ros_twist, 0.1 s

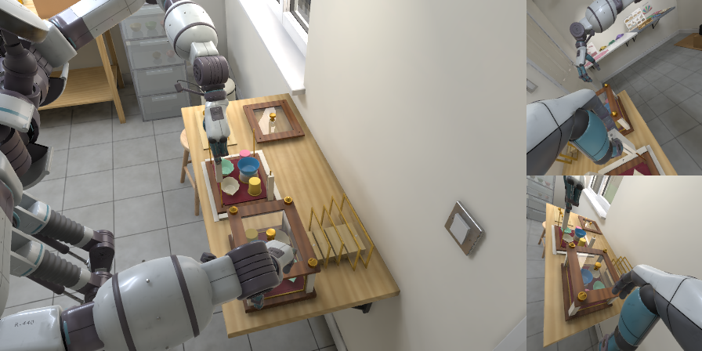R 628 -560 237, 0 -1 -100, 71 71 -1, 90, tips 21 3 153, 34 113 154, 9 113 155. L 581 -111 257, 0 0 -100, -4 100 0, 6, tips 22 -38 153, 24 -74 155, 9 -56 79. Base. Camera 479 -1037 1067, 19 69 -70, 97 -25 1

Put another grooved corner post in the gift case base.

right_twist: {linear: {x: 0.000, y: 0.000, z: 0.000}, angular: {x: 0.00, y: 0.00, z: 0.00}}
right_gripper: {position: 0.090}
right_thumb: {thumb_x: 0.000, thumb_y: 0.000, thumb_z: 0.000}
right_index: {index_x: 0.000, index_y: 0.000, index_z: 0.000}
right_middle: {middle_x: 0.000, middle_y: 0.000, middle_z: 0.000}
left_twist: {linear: {x: -0.013, y: -0.014, z: -0.019}, angular: {x: 0.15, y: -0.13, z: 0.00}}
left_gripper: {position: 0.000}
left_thumb: {thumb_x: 0.000, thumb_y: 0.000, thumb_z: 0.000}
left_index: {index_x: 0.000, index_y: 0.000, index_z: 0.000}
left_middle: {middle_x: 0.000, middle_y: 0.000, middle_z: 0.000}
cmd_vel: {linear: {x: 0.000, y: 0.000}, angular: {z: 0.00}}
